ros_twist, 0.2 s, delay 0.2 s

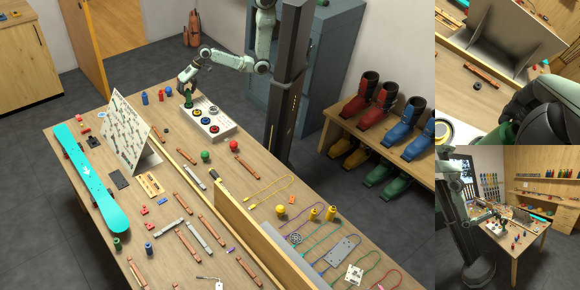R 367 313 985, 1 0 -100, 49 87 0, 30, tips 19 30 148, 30 79 150, 8 79 150, -13 52 68. Base. Camera -771 1651 2298, 40 -58 -71, -82 -57 0

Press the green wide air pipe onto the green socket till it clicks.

twist: {linear: {x: 0.000, y: 0.000, z: 0.000}, angular: {x: 0.00, y: 0.00, z: 0.00}}
gripper: {position: 0.015}
thumb: {thumb_x: 0.000, thumb_y: 0.000, thumb_z: 0.000}
index: {index_x: 0.000, index_y: 0.000, index_z: 0.000}
middle: {middle_x: 0.000, middle_y: 0.000, middle_z: 0.000}
ring: {ring_x: 0.000, ring_y: 0.000, ring_z: 0.000}
cmd_vel: {linear: {x: 0.000, y: 0.000}, angular: {z: 0.00}}
